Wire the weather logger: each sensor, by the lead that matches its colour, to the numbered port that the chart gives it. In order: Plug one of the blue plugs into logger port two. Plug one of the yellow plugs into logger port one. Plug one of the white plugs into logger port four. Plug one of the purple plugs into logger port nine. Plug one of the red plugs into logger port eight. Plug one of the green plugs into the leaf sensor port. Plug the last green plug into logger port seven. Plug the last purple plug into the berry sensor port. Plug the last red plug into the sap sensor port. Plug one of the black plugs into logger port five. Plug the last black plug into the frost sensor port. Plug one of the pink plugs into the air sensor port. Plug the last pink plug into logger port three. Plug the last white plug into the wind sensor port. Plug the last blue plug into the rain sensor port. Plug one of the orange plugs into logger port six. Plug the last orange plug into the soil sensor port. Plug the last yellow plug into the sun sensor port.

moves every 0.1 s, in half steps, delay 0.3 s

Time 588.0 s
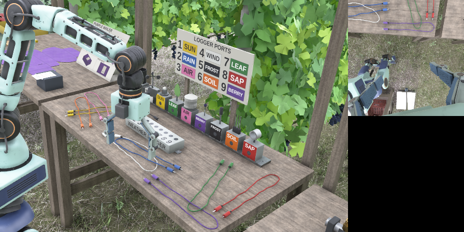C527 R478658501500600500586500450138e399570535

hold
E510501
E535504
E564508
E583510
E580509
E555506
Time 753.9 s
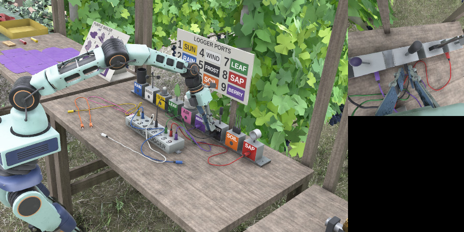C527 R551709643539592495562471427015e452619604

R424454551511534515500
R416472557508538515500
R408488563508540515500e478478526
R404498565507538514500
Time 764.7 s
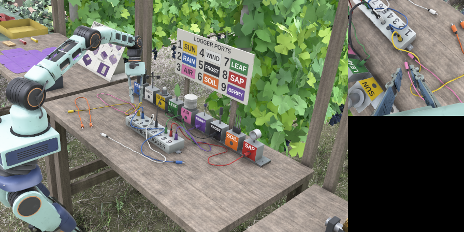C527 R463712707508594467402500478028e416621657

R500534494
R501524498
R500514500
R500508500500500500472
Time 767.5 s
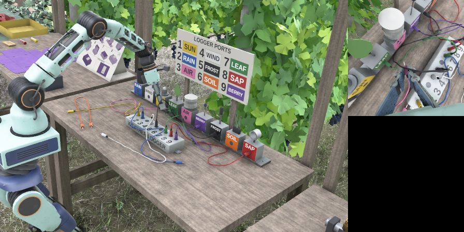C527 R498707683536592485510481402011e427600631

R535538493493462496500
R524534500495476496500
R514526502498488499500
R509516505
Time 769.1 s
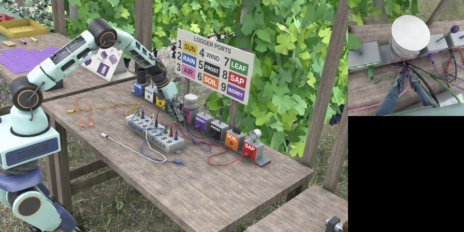C527 R517718677545589502563470428011e438606621

R520494523505498494500
R523492525505498494500
R525492527505496494500
R525490527
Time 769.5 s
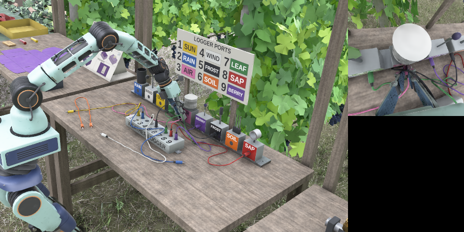C527 R520718679545589501563469428011e439609623

hold
hold
R514494517505498494500
R508494512504498495500
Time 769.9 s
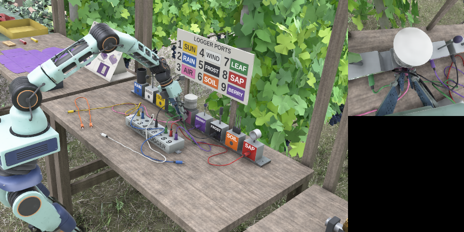C527 R522718680545589501563469428012e440611623

R508496509
hold
hold
R502498504501498498500
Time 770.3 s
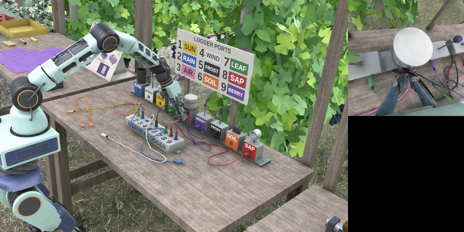C527 R522718680545589501562469428011e440610623

R496500499
hold
R496500499500500500511
hold
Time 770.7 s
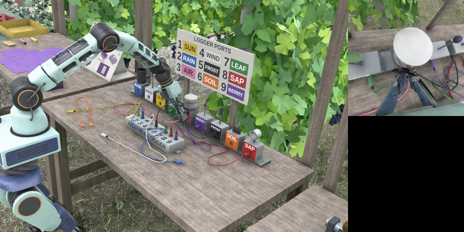C527 R522718680545589502563469428011e440610623

R496500499499500502500
hold
R500500500
R498492499
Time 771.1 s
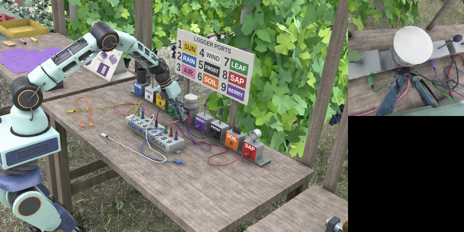C527 R521718680546589502563469428022e439609623

R497482500
R494468500
R490456499
R487440499e485468481
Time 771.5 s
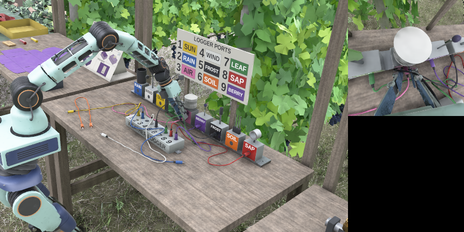C527 R521716680546589502563469429023e439609623

R482430500500504503500e483468480
R470432503500510506500e481470489
R455440512501516508500
R436452521502524513500
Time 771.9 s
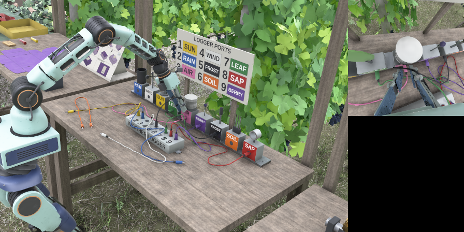C527 R518705680546589502563469428023e436603620

R420468525504532517500
R404484528503538518500
R392494533503542518500
R386500536504544514500
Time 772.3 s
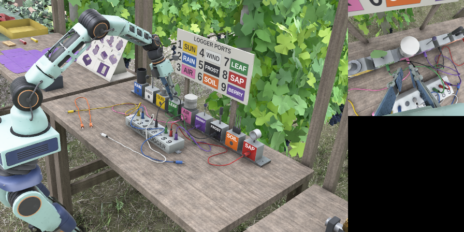C527 R507693683539592497553475419023e431597620

R385504535505546512500
R385502535505546510500
R386502536506546508500e470492522
R393512534508546507500
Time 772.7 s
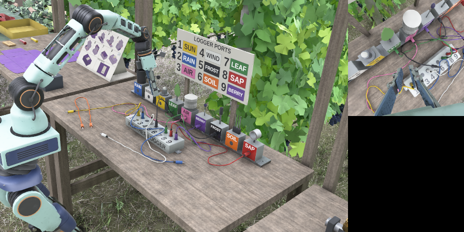C527 R483692690526596490528483405023e424594625

R400522532510546506500
R408538529512546505500
R421552524513544503500
R442560518513536503500
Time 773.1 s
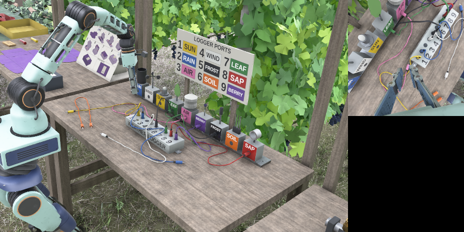C527 R459694697517598488494489401023e416592630

R456560514510530504500
R472546510509522502500
R483526507507512501500
R492512501
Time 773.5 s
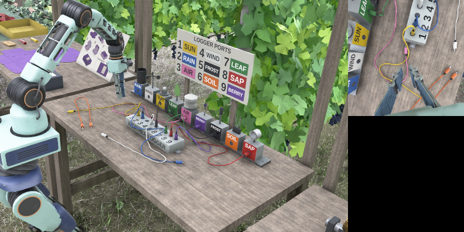C527 R443705702511599493464497407023e411591635

hold
hold
hold
R503508500500502500500
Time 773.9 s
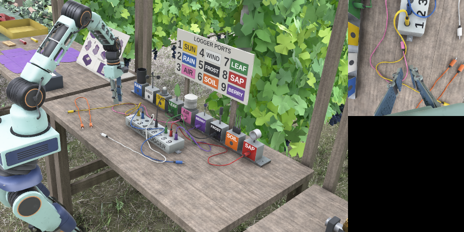C527 R439711703510599495457500410023e411592637

R504520498
R505538497499504502500
R504548495499506502500
R504548498
R501540498e515518510
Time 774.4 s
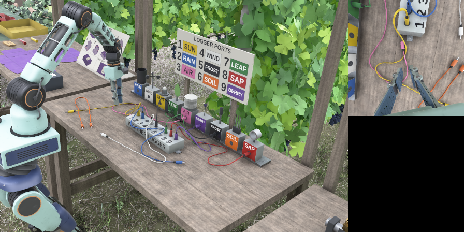C527 R440713703510599495456500410023e411593637

R501532498
R501524498
R500514500
R500506500
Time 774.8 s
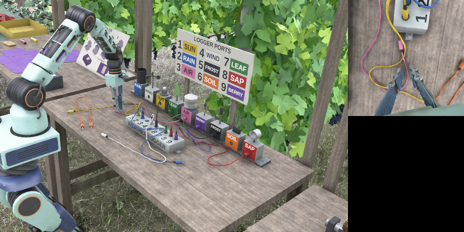C527 R441722702509599494454499411023e414598641

hold
hold
R500504500500500500490
R500504500500500500490
